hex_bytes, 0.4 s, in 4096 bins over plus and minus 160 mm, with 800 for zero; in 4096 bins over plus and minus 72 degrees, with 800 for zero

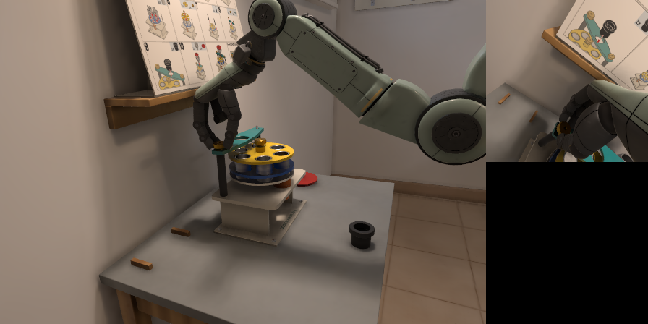R -60 173 657, 0 100 0, -87 0 50, 18, tips 18 37 148, 30 75 149, 8 74 149, -13 51 70. Camera 397, -2 32 95, 100 6 0

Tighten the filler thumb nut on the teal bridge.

82480D802800803A7CFDB81586B7BE7FC7CD7ED7FA7C77DC80080E7F2
